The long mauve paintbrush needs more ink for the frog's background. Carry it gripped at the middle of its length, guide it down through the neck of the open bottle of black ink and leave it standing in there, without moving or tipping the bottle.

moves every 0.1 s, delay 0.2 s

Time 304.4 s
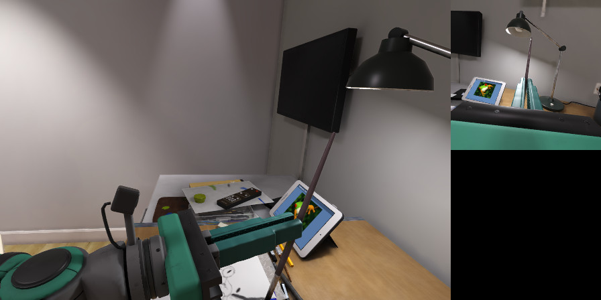C515 R525546324593490534535500406007e362551312

R499512500499500503500
R499510500499500503500
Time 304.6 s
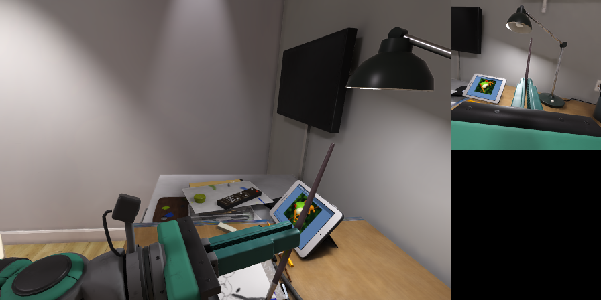C515 R525550324594492535535500406007e362551312

R499508499
hold
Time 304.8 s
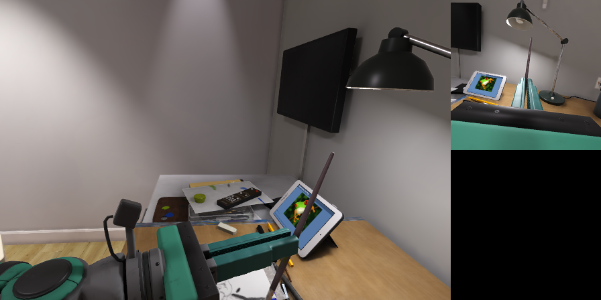C515 R524552324594495535535500406007e362551311

hold
R500500500500500500540
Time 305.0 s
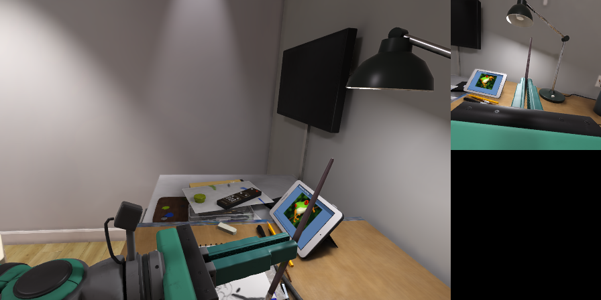C515 R524554324594496535535500406007e361551311

R500500500500500500540
R500500500500500500525
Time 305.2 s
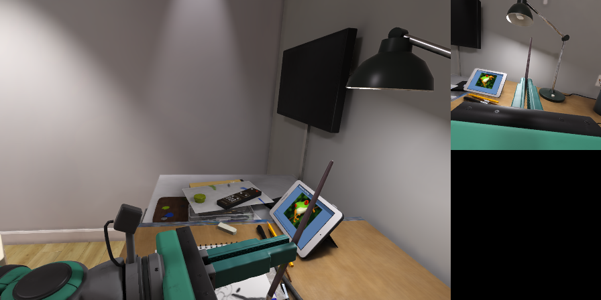C515 R524554324594496535535500406007e361551311

hold
hold
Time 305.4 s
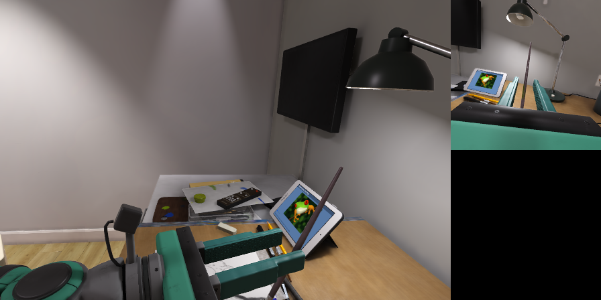C515 R524554324594496535535500406047e361551311

R496500499
R490499496
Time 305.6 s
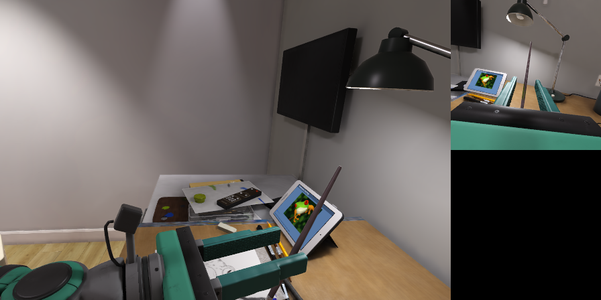C515 R524554324594496535535500406050e361551311

R480497493
R471494490
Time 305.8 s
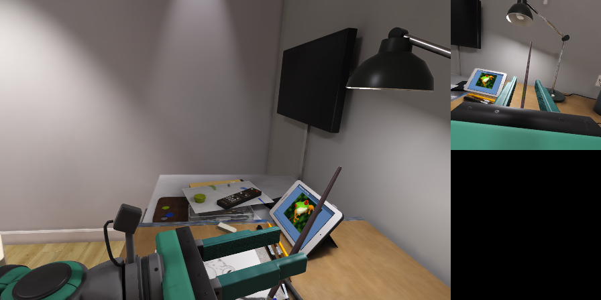C515 R524554324594496535535500406050e361552311

R467489489
R467484489
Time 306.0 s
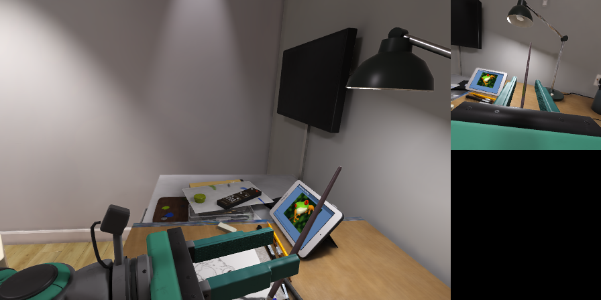C515 R520554322594496534534500406050e357553309

R473484492
R482487494
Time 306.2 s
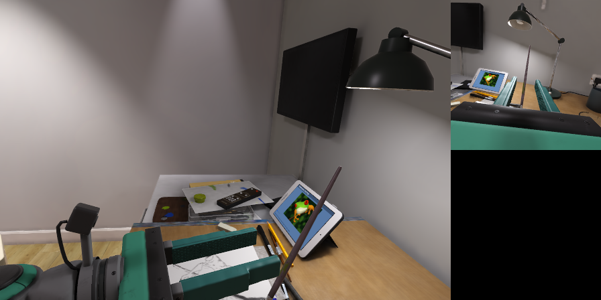C515 R513552319594496534534500406050e349555305

R491492498
hold
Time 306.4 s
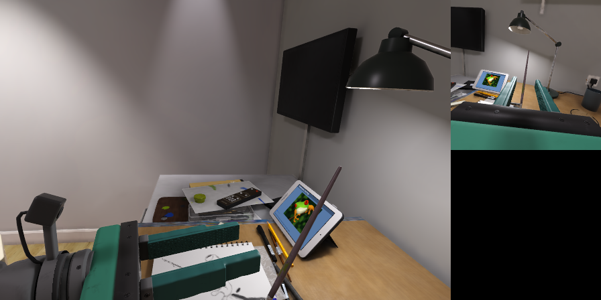C515 R507548317594496534534500406050e343556302

hold
R500500499
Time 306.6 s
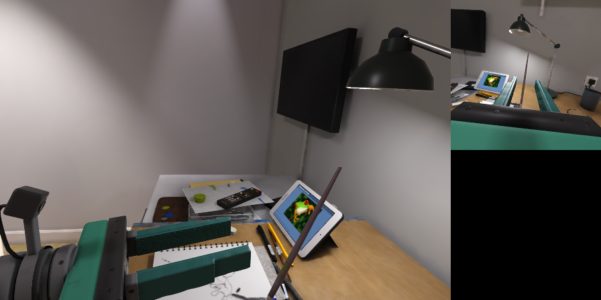C515 R504547316594496534534500406050e341556300

hold
hold
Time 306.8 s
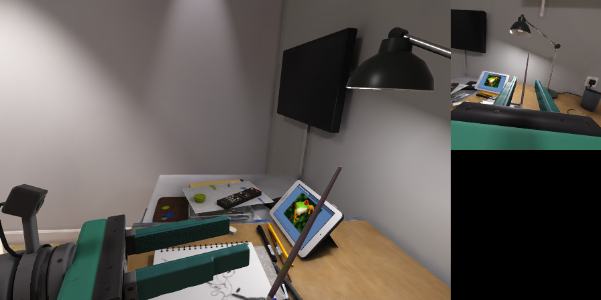C515 R504546317594496534534500406050e341556300

hold
hold
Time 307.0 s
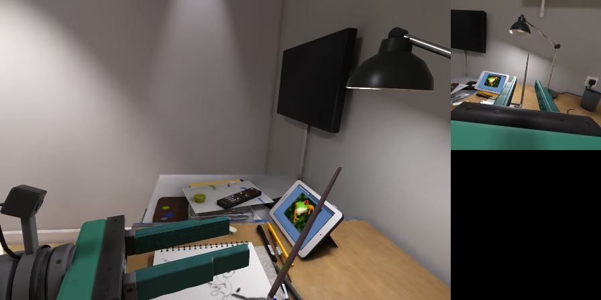C515 R504546316594496535535500406050e341556300

hold
hold
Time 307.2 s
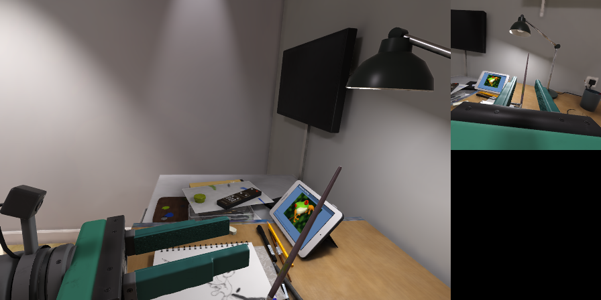C515 R504546316594496535535500406050e341556300

hold
hold
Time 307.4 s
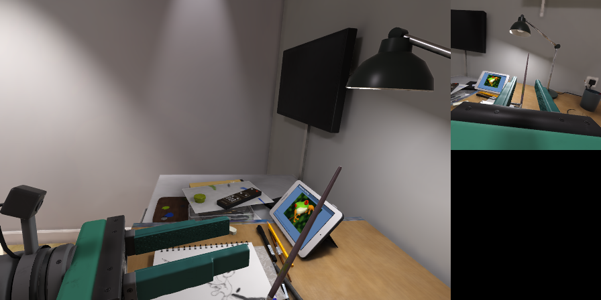C515 R504546316594496535535500406050e341556300

hold
hold
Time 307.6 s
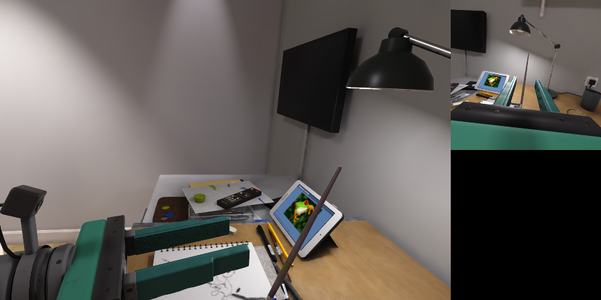C515 R504546316594496535535500406050e341556300

done
